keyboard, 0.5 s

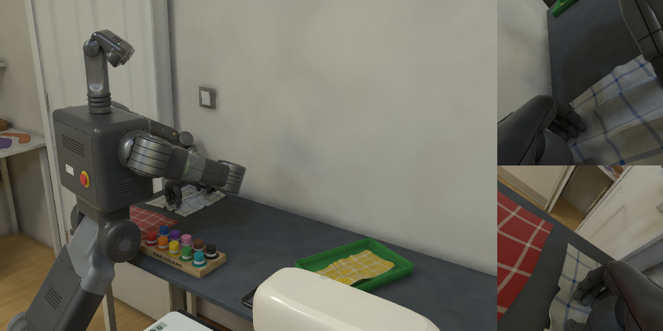R -293 815 1761, 0 100 0, -72 0 70, 26, tips 15 26 125, 21 68 125, 4 67 125, -12 68 122, -28 70 109. L -190 815 1901, 2 100 2, -85 1 52, 35, tips 15 -21 124, 21 -72 125, 4 -72 125, -13 -72 122, -27 -74 109. Base. Camera 831, 0 35 94, 100 0 0

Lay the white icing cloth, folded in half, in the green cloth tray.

R> f4 thumb -1 0 -1 L> a1 f7 x1 thumb 0 -1 0 ring 0 2 0 little 0 3 0
